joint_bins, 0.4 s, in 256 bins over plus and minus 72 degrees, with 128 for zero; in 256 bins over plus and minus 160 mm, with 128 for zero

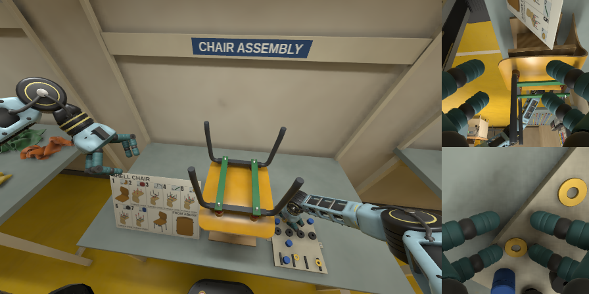R joints 58 40 -111 68 -114 44 11, 451 -305 714, 7 -10 -99, -81 -59 0, 24, tips 19 -20 109, 19 20 109, -19 20 109, -19 -20 109. L joints 82 85 -68 111 -60 94 21, 386 306 1167, -7 -45 -89, 99 -16 0, 54, tips 19 35 117, 19 -35 118, -19 -35 118, -19 35 118. Torso joints 800. Base. Camera 135 8 1504, 72 6 -70, 8 -100 0

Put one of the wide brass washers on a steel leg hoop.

128 128 128 128 128 128 128 16 128 133 128 128 123 128 128 124 128 128 133 128 128 128 128 128 128 128 128 123 128 128 128 128 128 128 128 128 128 128 128 128 128 128 128 128
